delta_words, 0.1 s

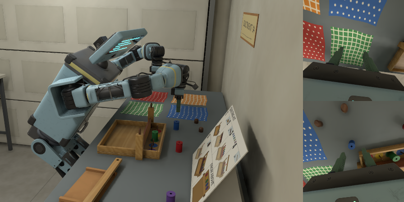R 163 530 1464, 0 100 0, -12 0 -99, 50. L 46 480 1773, -1 100 0, -21 0 -98, 59. Base. Camera 662, 1 32 95, 100 -3 0

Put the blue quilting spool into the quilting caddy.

R down 9 away 2
